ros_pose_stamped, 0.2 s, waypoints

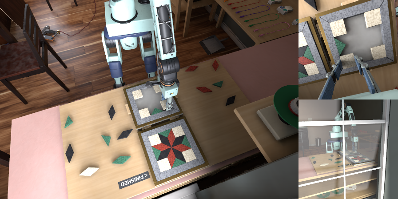R 514 141 64, 0 0 -100, -98 -17 0, 48. Base. Camera 960 16 870, -51 5 -86, 16 99 -4
pose: {position: {x: 0.5145, y: 0.1412, z: 0.0642}, orientation: {x: -0.766, y: 0.643, z: -0.002, w: 0.002}}
gripper: {position: 0.0479}
base: {forward: 0.0000, left: 0.0000, turn_left: 0.000}

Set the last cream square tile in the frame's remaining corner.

pose: {position: {x: 0.5145, y: 0.1412, z: 0.0593}, orientation: {x: -0.766, y: 0.643, z: -0.002, w: 0.002}}
gripper: {position: 0.0401}
base: {forward: -0.0001, left: 0.0002, turn_left: 0.000}
